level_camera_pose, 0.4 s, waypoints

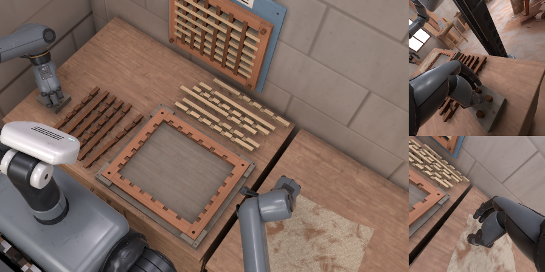R 295 1276 511, 0 100 0, 57 0 82, 40, tips 17 18 123, 26 75 125, 6 75 125, -13 40 66. L -416 1347 872, 0 100 0, -43 0 90, 22, tips 16 -27 124, 25 -65 125, 6 -65 125, -13 -40 67. Base. Camera 2264, 6 87 49, 100 -7 0
R574819378500600500557500582040t500500500i500500500m500500500r500500500 L396837468500600500457500590022t500500500i500500500m500500500r500500500 B500500500

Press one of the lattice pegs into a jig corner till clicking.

Rm500501500r500500499 L396837468500600500457500590008t500492500i500505499m500506500
